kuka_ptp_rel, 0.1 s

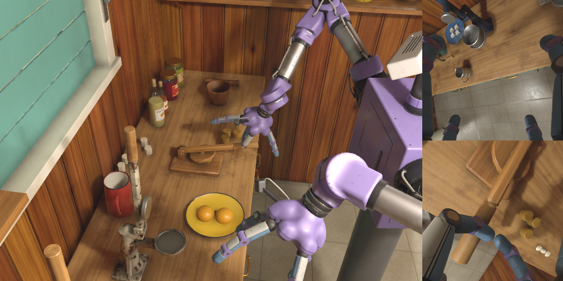R joints -26 123 138 -138 60 -15, 452 -394 133, 37 -20 -91, -27 -96 10, 7, tips 0 -9 155, 146 0 158, 0 17 163, -146 0 157. L joints 25 114 135 -114 88 -56, 474 418 434, 55 20 -81, 29 -96 -4, 195, tips 0 110 179, 110 0 179, 0 -110 179, -110 0 179. Camera 573 957 1210, 1 -78 -62, -100 -1 0

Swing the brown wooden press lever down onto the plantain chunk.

R: PTP_REL {A1 -1.57, A2 0.16, A3 -0.07, A4 -1.98, A5 -0.23, A6 1.89}
R: GRIP(17.5)
R: SET_thumb({thumb_x 0.0, thumb_y -1.1, thumb_z 2.1})
L: PTP_REL {A1 0.52, A2 -1.15, A3 0.13, A4 -1.04, A5 1.40, A6 -0.58}
